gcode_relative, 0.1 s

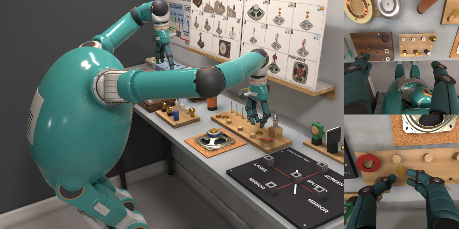R 543 -337 886, -1 0 -100, -9 100 0, 21, tips 0 -20 145, 12 18 147, -12 18 147. L 361 90 1043, -1 0 -100, 0 -100 0, 126, tips 0 75 145, 12 -74 147, -12 -74 147. Base. Camera -201 -1517 1527, 31 87 -39, 92 -37 -10

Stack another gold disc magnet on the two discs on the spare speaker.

T1 G91 G1 X0.7 Y-0.6 Z-0.7 A0.0 B0.0 C0.0 S21.3
